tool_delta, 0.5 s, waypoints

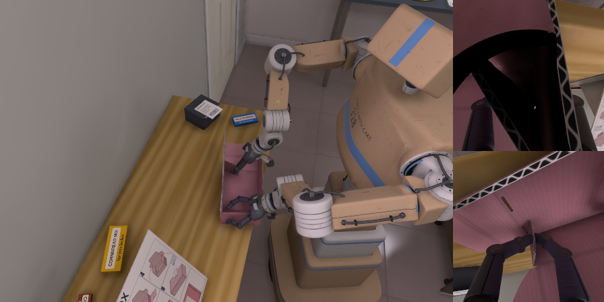R 47 1025 775, -47 88 6, -42 -16 -89, 0, tips 0 1 140, 0 12 147. L 17 1026 568, -80 60 4, -5 0 -100, 36, tips 0 21 145, 0 -32 147. Base. Camera 1067, 0 77 64, 100 -1 0

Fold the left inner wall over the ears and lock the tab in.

R505495508502502500500t500520487i500454467 L494503503498489500484t500500501i500511498 B500500500
